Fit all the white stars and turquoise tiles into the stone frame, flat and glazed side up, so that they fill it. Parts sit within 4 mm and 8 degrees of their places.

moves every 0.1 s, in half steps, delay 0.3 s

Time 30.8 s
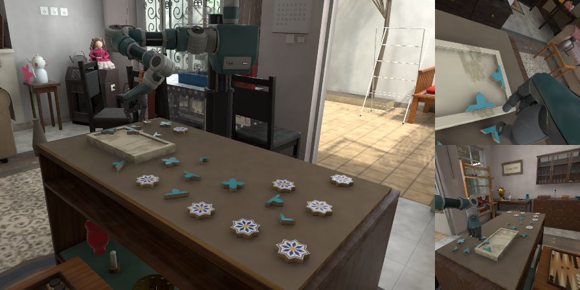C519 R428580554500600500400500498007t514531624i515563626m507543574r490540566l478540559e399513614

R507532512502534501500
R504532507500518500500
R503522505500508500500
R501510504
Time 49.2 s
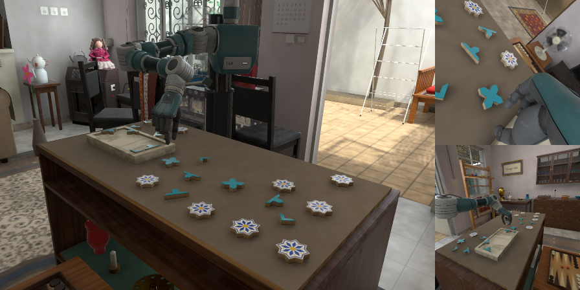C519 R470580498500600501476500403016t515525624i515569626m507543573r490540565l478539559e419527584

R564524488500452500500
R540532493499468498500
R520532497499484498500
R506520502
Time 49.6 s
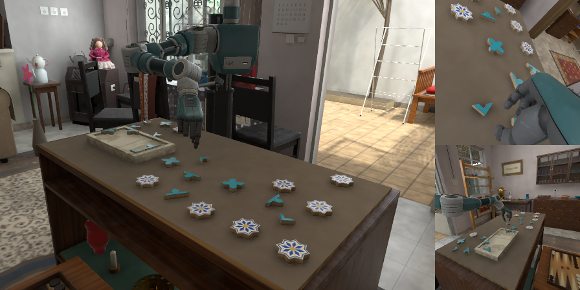C519 R489581493499600500523500403016t515525624i515569626m506544574r490541566l478539559e426528578

R503506503500500500500
hold
hold
R501512504t500503500i500495500
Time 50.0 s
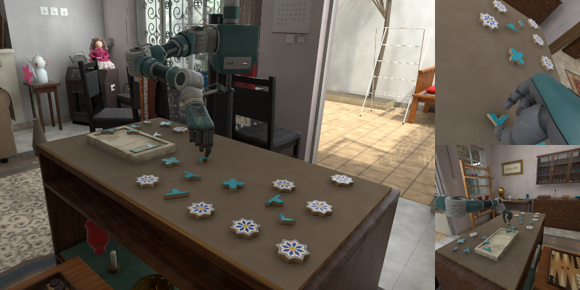C519 R494587492500600500538500408016t515525624i515569626m506544574r490541566l478539559e429531576

R500522506500498500500t500505500i500493500
R500526506
R501522504t500504500i501493500
R501514502t500504500i501493500
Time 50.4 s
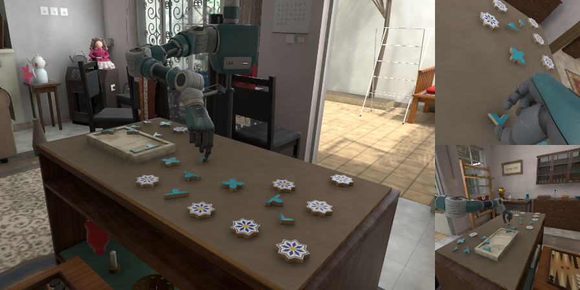C519 R494589492500600500538500408012t515528624i515565626m506544574r490541566l478539559e429531577

Rt500504500i501493500
R499500502t500504500i501493499
Rt500504500i501494499
Rt500502499i500497499
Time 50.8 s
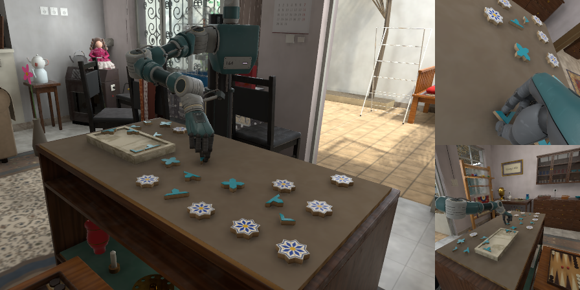C519 R494592492500600500539500408004t515532624i516558626m506544574r490541566l478539559e430532577

Rt501506498i501494498m500500498r500500499
Rt501509497i501491497m501500497r500500497l501501497
hold
Ri501491497m500500497r500500497
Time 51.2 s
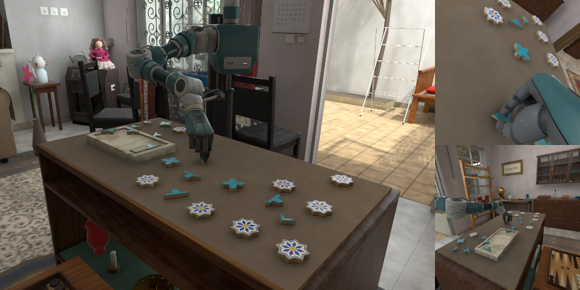C519 R494592492500600500539500408000t515534624i517554626m506544574r490541566l478539559e429532577

Rm500500497r500500497l501501498
R501498502m500500497l501501498
R501482502m500500497r500500497l500500498
R499464504m500500497l500500498
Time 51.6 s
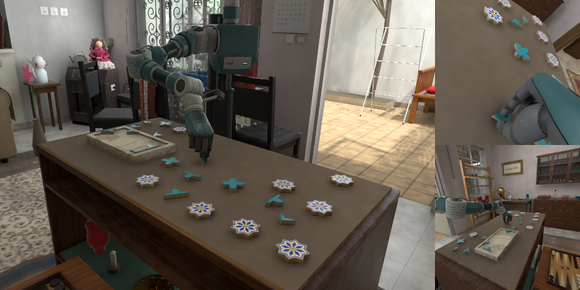C519 R494592492500600500539500408000t515534624i516553626m506544570r490541562l479540556e429532577

R485448516500506500500m500500497r500501497l500500498
R465442533500514500500
R435454552500526500500t502509497m500500497r500501498l500501498
R413478570500536500500
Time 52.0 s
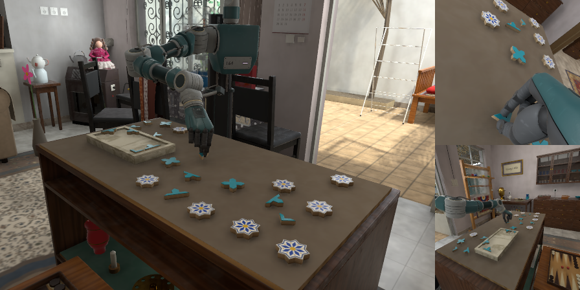C519 R493587493500600500538500408000t515534624i516553626m506544567r490540559l479540553e429531577

R401494579500540500500m500501498r500501498
R401498579500540500500
R404502578502542501500
R404502578502542501500
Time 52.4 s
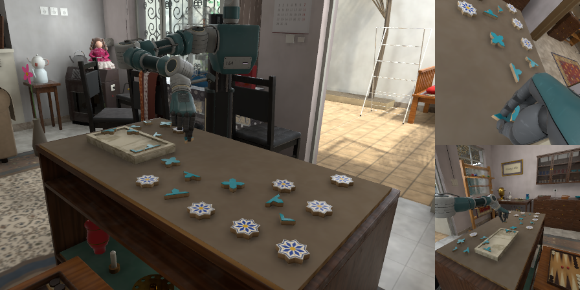C519 R476579507500600499515499401000t515535624i516553626m506544563r490542557l478541551e413524591

R401502579502540501500
R400502579502540501500
R401502579502540501500
R402502577500542500500
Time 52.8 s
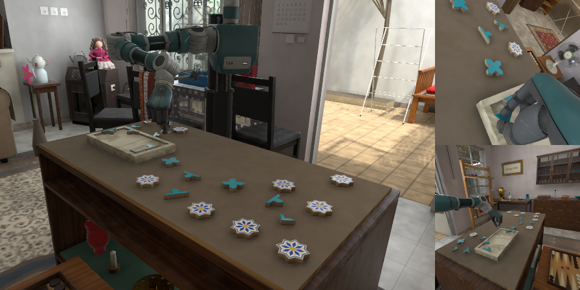C519 R457579521500600499488499401000t515535624i516553626m506545563r490542556l478541551e404519603

R402502577500542500500
R405502576501538502500e486458583
R418506567502534501500
R434510555500528500500
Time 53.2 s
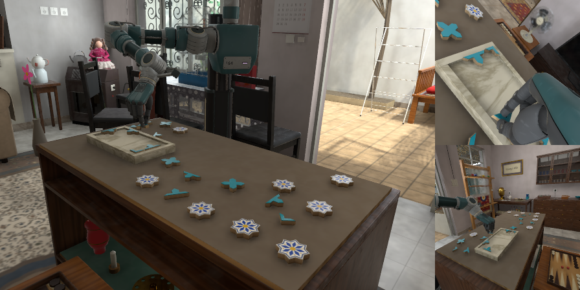C519 R436579537501600499459500409000t515535624i516553626m506545563r490542556l478541551e397508621

R455516539502520501500
R472518523502512501500
R489514509
hold
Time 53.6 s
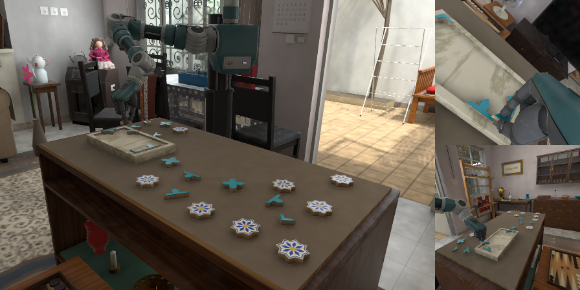C519 R419580551500600499439500421000t515535624i516553626m506545563r490542556l478541551e395501636

hold
R502500501499500502500
hold
hold
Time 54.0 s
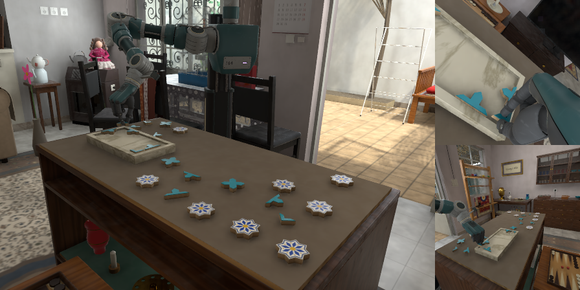C519 R417582552500600500436500423000t515535624i516553626m506545563r490542556l478541551e395499638

hold
hold
R502502501
hold
R502502501
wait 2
R502504501500502500500
R502508501500504500500
R501514502
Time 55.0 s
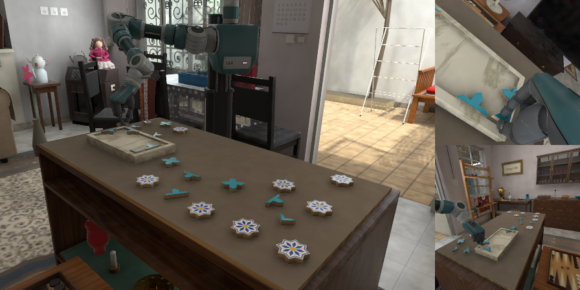C519 R417582552500600500436500423000t515535624i516553626m506545563r490542556l478541551e395500637

R501514502t503508498r499501500
R503512503
R501510502
R502506501
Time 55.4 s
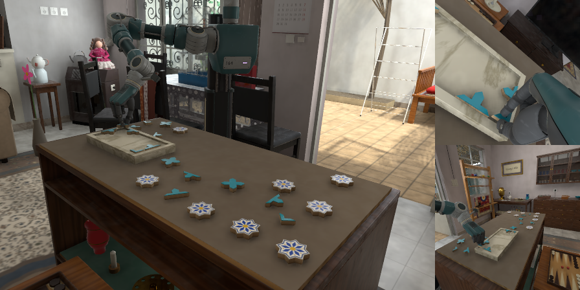C519 R417584552500600500435500424000t515535624i516553626m506545563r490542556l478541551e395500636

R502502501
hold
hold
R501502502500498500500t501505499i501496499
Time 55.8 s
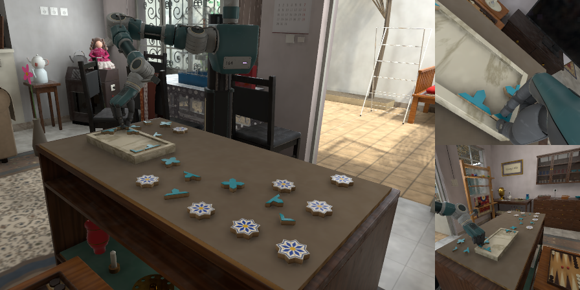C519 R417586552500600500435500424000t516534624i516553626m506545563r490543556l478541551e395500636

R501502502500494500500t500500499i500499500
Rt500499500i500501500
Rt500498500i500501500
Rt500498500i499502499
Rt500497500i499503500
Rt500496500i499504500
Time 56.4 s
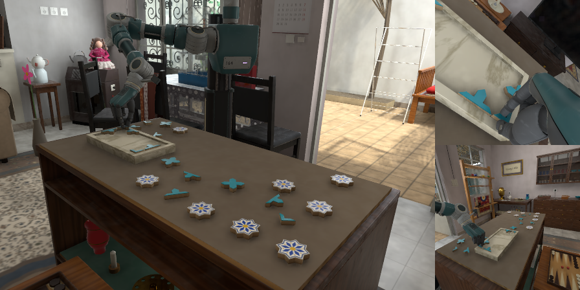C519 R417586552500600500437500423002t515533624i516555626m506545563r490543556l478541551e395500636

Rt500498500i499507500m500500502r500499502l500499502
Rt500501500m500501504r500500504l501497503
Rm500499506r500499503l501498505
R501488502m500499503r501497504
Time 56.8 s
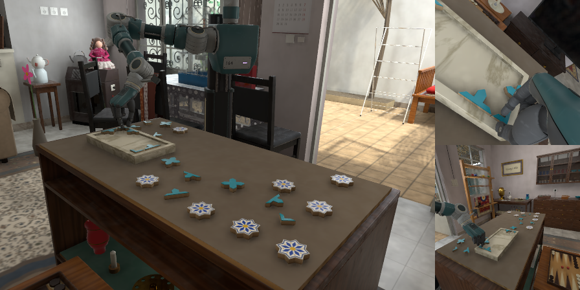C519 R417586552500600500437500423006t515530624i516557626m506545563r490543556l478541551e395500636

R501472502m500497505r500497504l500500503
R501458502m500499504
R502454501m500500505r500500502l500500502
R502470501m500500502r500500502
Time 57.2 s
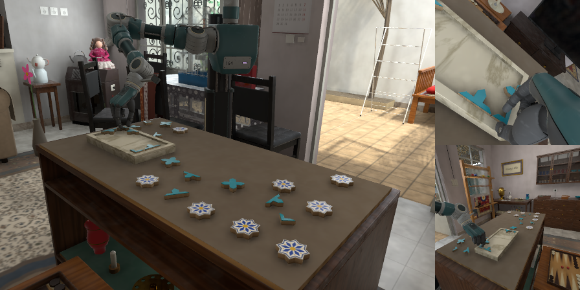C519 R417584552500600500437500423008t515531624i515563626m507544568r490540561l479539556e395499637

Rm500500502l501500502
Rr500500502
Rr500501501
Rr500501501 B501501500
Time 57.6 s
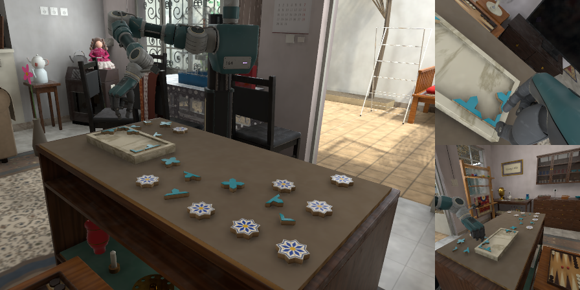C519 R417576552500600500437500423007t515531624i515563626m507543573r490539564l478539558e395498640

B504503499
B509507497
B516512494
B523518491
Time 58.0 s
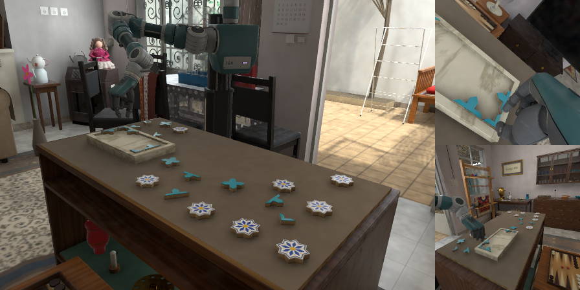C519 R417576552500600500437500423007t515531624i515563626m507543574r490540566l479539559e395498640

B529523489
B535528487
B540532486
B545535484
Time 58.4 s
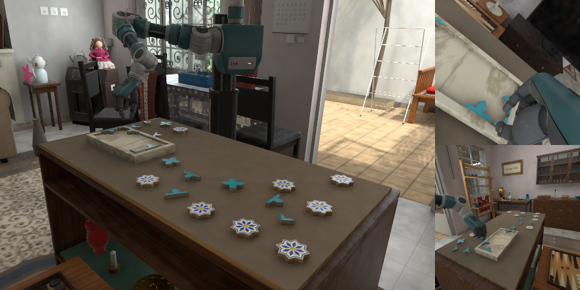C519 R424576548500600500435500424007t515531624i515563626m507543574r490540566l479539559e404498636

B549538482
B552540481
B554542480
B556543480
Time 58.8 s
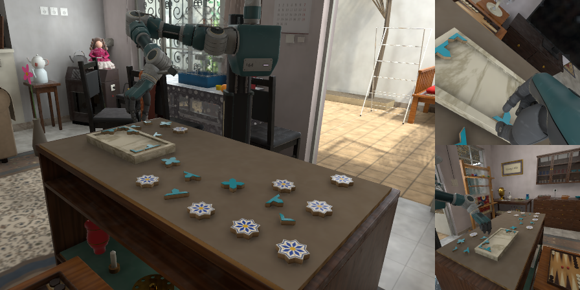C519 R438576539500600500431500427007t515531624i515563626m507543574r490540566l479539559e422498628

B557544479
B557544479
B557543479
B555542480
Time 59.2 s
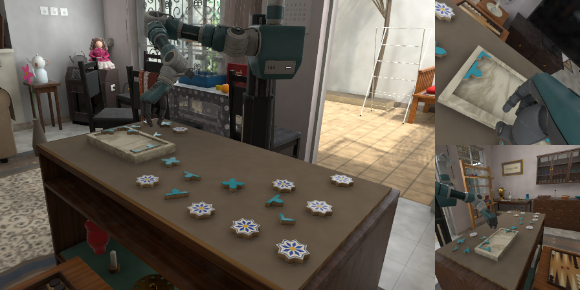C519 R452576528500600500428500431007t515531624i515563626m507543574r490540566l479539559e438498619

B552540481
B549538482
B545535483
B541532485
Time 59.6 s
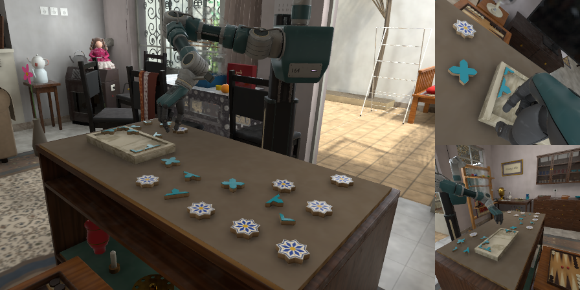C519 R468576514500600500424500436007t515531624i515563626m507543574r490540566l479539559e460498606

B535528487
B529523489
B523518492
B517513494
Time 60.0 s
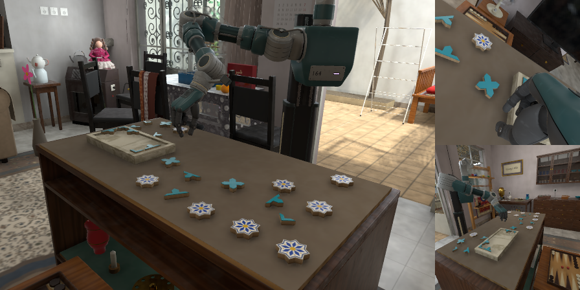C519 R481576501500600500420500440007t515531624i515563626m507543574r490540566l479539559e480498592

B511508496
hold
hold
hold
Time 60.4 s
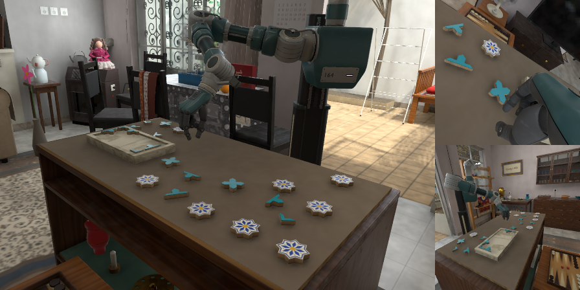C519 R486576496500600500419500441007t515531624i515563626m507543574r490540566l479539559e487498587

hold
hold
hold
hold
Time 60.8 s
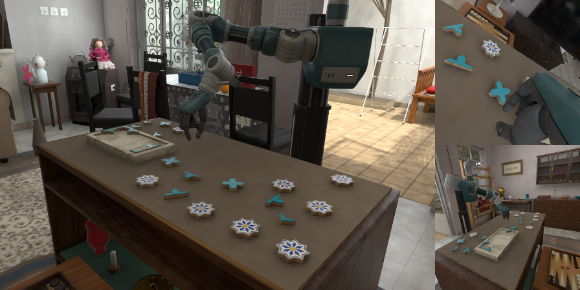C519 R485576497500600500419500441007t515531624i515563626m507543574r490540566l479539559e487498587

hold
R511496491t500496500i500504500
R521492477500498500500t500491500i500509500
R539496453500494500500t500491500i500509500
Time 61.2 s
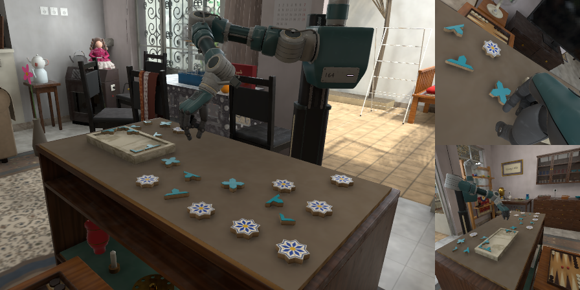C519 R486576497500600500419500441007t515531624i515563626m507543574r490540566l479539559e487498587

R555500433500492500500
R569502416500492500500
R578502406500492500500
R581502401500490500500
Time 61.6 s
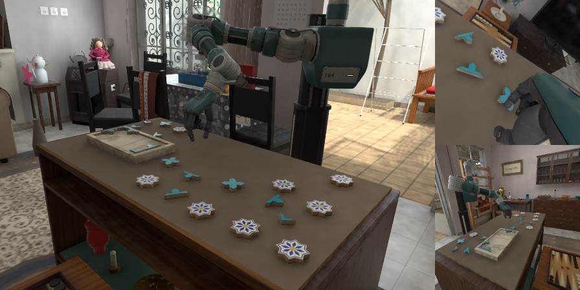C519 R491575490500600500421500439020t515523624i515571626m507543574r490540566l479539559e486500582

R582500399499490502500
R581500401499490502500
R583500402498490499500e535550389
R583500403498490499500e542536394
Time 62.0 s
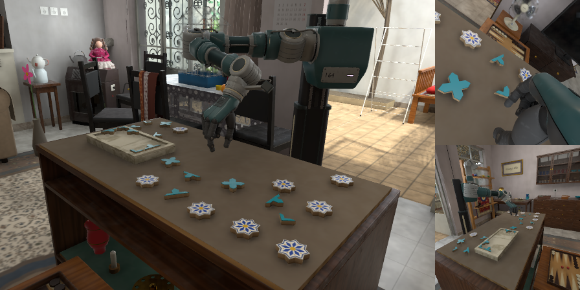C519 R509575466500600501425500433022t515521624i515572626m507543574r490540566l479539559e485517554

R581500403498490501500
R580506405499490502500
R577518410500492500500
R561536426498492499500
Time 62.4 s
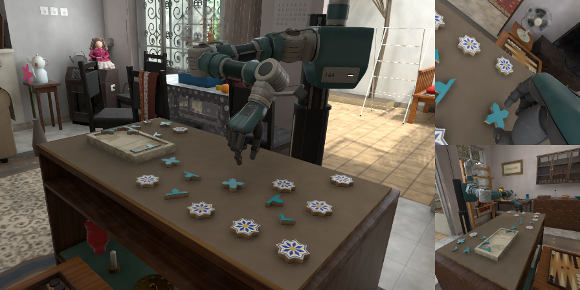C519 R526575445500600500431500428022t515521624i515572626m507543574r490540566l479539559e494526531

R542550450
R522550475
R509540492
R502522501
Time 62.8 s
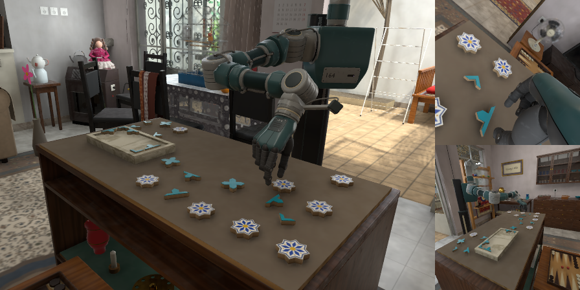C519 R539582428500600501435501424022t515521624i515572626m507543574r490540566l479539559e505532515

R501506502500498500500
hold
R501500502
hold
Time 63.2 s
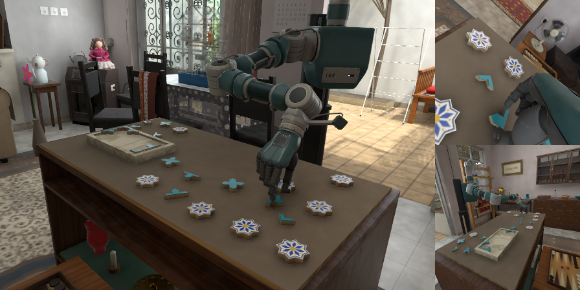C519 R540587427500600500435500424022t515521624i515572626m507543574r490540566l479539559e507534514

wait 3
R501500504
hold
R501500502
hold
R502506501t500505500i500495500
R504514501498498499500
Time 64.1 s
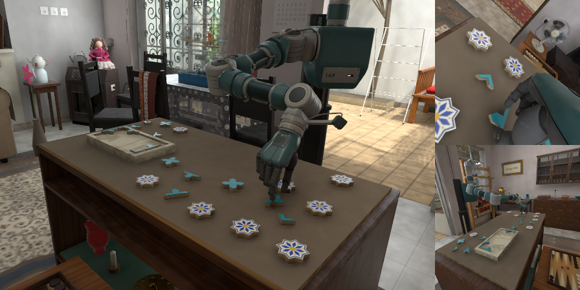C519 R540587428500600501435501424022t515521624i515572626m507543574r490540566l479539559e507534515

R504522501i500495500
R502522501500498500500t500504500i500494500
R502516501i500495500
Rt500503500i500494500
Rt500503500i501494500
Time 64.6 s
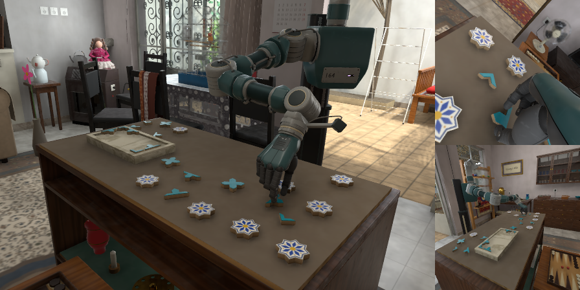C519 R540590427501600500436500423014t515526624i515567626m507543574r490540566l479539559e507536515

R501500502t500503500i501494500
Rt500504500i501494500
Rt500502500i500496499
Rt501506498i501492497m500500498r500500498l500501498
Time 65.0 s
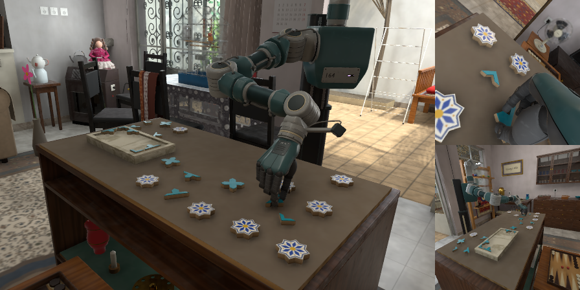C519 R540592427500600500436501423008t515529624i516561626m507543574r490540566l479539559e507536515

Rt500508497i501491496m500500497r500500497l501500497
Rt501511497i502490497m500500497
Rm500500497r500500497l501500497
Rm500500497r500500497
